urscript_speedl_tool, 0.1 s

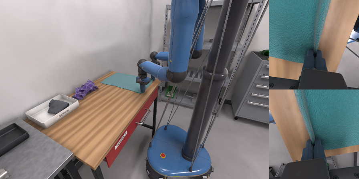R 158 505 1049, 0 100 0, -87 0 49, 6. L 47 505 842, 0 100 0, 87 0 -49, 6. Base. Camera 1361, -2 50 86, 100 4 0

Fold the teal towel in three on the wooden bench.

speedl(in_tool([0.000, 0.000, 0.000, 0.00, 0.00, 0.00]), a=5) # right
rq_move(241) # right
speedl(in_tool([0.000, 0.000, 0.000, 0.00, 0.00, 0.00]), a=5) # left
rq_move(237) # left
set_base([0.000, 0.000, 0.00])
